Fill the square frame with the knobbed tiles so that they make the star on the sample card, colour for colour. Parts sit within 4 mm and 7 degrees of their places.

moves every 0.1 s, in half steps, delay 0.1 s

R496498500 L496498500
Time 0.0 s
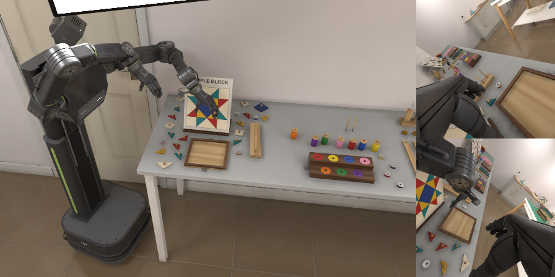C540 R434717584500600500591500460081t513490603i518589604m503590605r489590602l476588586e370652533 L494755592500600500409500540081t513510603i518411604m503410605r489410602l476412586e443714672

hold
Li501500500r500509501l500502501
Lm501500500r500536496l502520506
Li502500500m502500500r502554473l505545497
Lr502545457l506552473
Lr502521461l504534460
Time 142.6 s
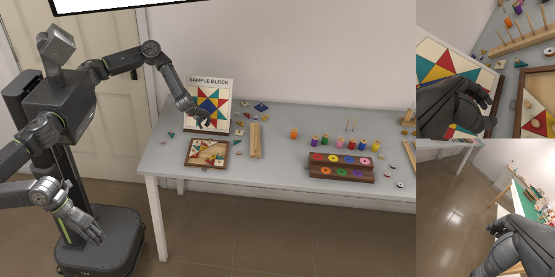C540 R401743419500600500593500464081t513490603i518589604m503590605r489590602l476588586e307717439 L491779600500600500421500439018t513476605i520446605m506446605r491466556l482467550e430698638

R497486503e500486500 L497488503
R497486503e500488500 L497488501
R499486504e503488499 L497486501
R499486502e505486498 L499486502
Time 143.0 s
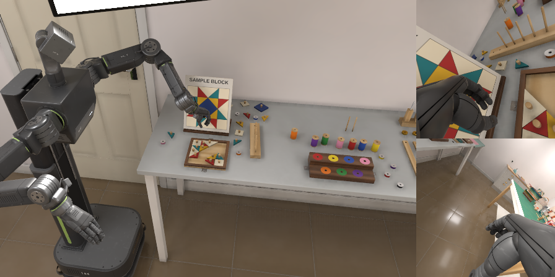C540 R401741419500600500593500464081t513490603i518589604m503590605r489590602l476588586e307715439 L491777600500600500421500439018t513476605i520446605m506446605r491466556l482467550e431696638

R499486502e505486498 L499488502
R497486501e503488499 L499488504
R497488503e500490500 L499488504
R497490503e500492500 L497490503
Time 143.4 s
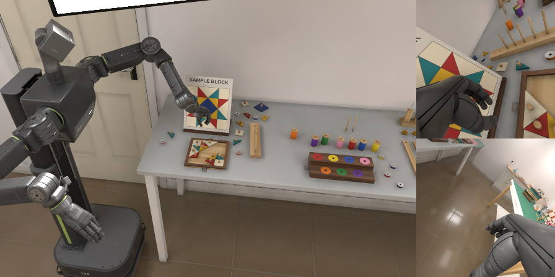C540 R401739419500600500593500464081t513490603i518589604m503590605r489590602l476588586e307713439 L491775600500600500421500439018t513476605i520446605m506446605r491466556l482467550e431694638

R499492504e503494499 L497492501
Re505494498
hold
hold
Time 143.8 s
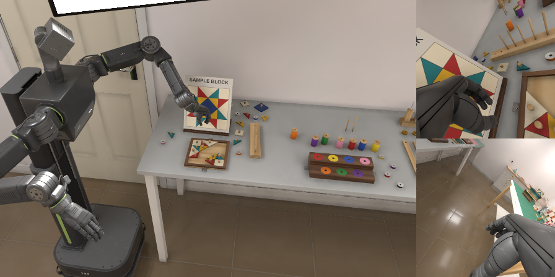C540 R401739419500600500593500464081t513490603i518589604m503590605r489590602l476588586e307712439 L491774600500600500421500439018t513476605i520446605m506446605r491466556l482467550e431693638

hold
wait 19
R499494504 L499496502
R499492504e503494499 L499492502e501494498
R499490502e505490498 L499490502
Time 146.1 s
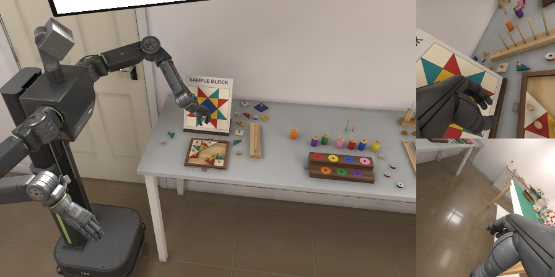C540 R401738419500600500593500464081t513490603i518589604m503590605r489590602l476588586e307712439 L491774600500600500421500439018t513476605i520446605m506446605r491466556l482467550e431693638

R497492501
L497496503
hold
hold
hold
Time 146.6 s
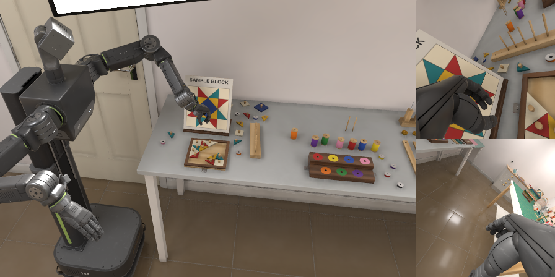C540 R401737419500600500593500464081t513490603i518589604m503590605r489590602l476588586e307711439 L491773600500600500421500439018t513476605i520446605m506446605r491466556l482467550e430692638

L487498506500504500500
L475498509500506500500
L455496517500512500500
L435494524500518500500
L411492534500524500500
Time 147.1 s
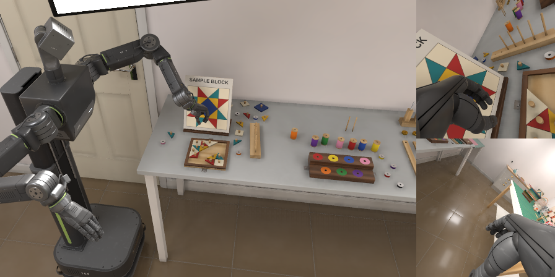C540 R401737419500600500593500464081t513490603i518589604m503590605r489590602l476588586e307711439 L487773601501600500418500443018t513476605i520446605m506446605r491466556l482467550e428691643

L391490541499530502500
L376492552499534502500e422508616
L367494559499534502500e405528626
L371498572499532502500e379558637
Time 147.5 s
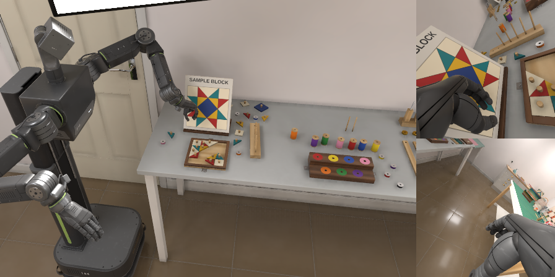C540 R401737419500600500593500464081t513490603i518589604m503590605r489590602l476588586e307711439 L470771608501600500410501457018t513476605i520446605m506446605r491466556l482467550e417691660

L380502582499530502500e358576631
L404506596499522502500e342586618
L432510607500516500500e340576594
L468516620e351558566
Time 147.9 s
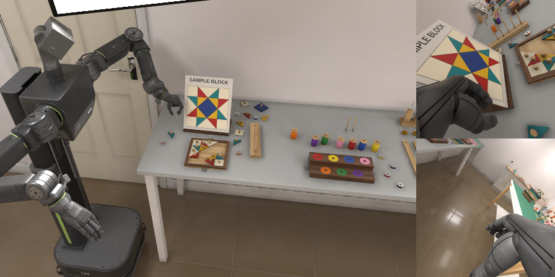C540 R401737419500600500593500464081t513490603i518589604m503590605r489590602l476588586e307711439 L452771621500600499404500471018t513476605i520446605m506446605r491466556l482467550e393703680

L500520631502500501500e377540544
L530524637502494501500e417524525
L552524635502490501500e454512512
L569522630500486500500
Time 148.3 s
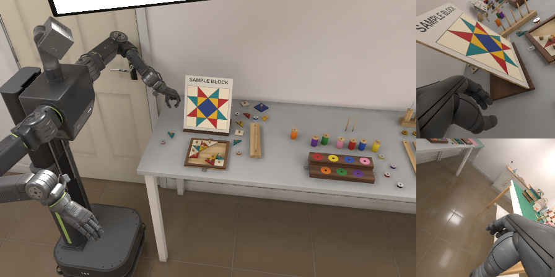C540 R401737419500600500593500464081t513490603i518589604m503590605r489590602l476588586e307711439 L453775641500600500404500472018t513476605i520446605m506446605r491466556l482467550e377709686

L583520623501482498500
L594520617501478498500
L600518611501476498500
L607516605501474498500
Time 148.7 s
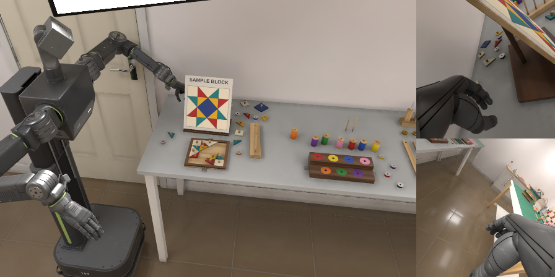C540 R401737419500600500593500464081t513490603i518589604m503590605r489590602l476588586e307710439 L466779661499600499407499463018t513476605i520446605m506446605r491466556l482467550e383707685

Re502500501 L613514596503474499500e595494462
L611512584503472499500e600498453
L605514572503474499500
L588516556501476496500
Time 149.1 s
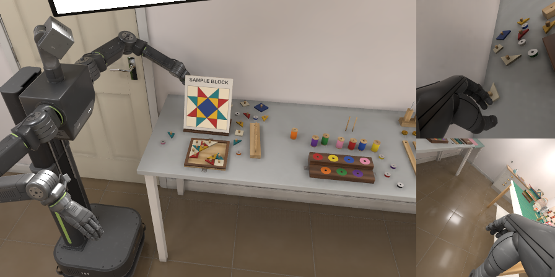C540 R401737419500600500593500464081t513490603i518589604m503590605r489590602l476588586e307711439 L484782677499600499413498450018t513476605i520446605m506446605r491466556l482467550e398706678

L568520540501482496500
L544522524501488496500
L525520512501492498500
L511514504
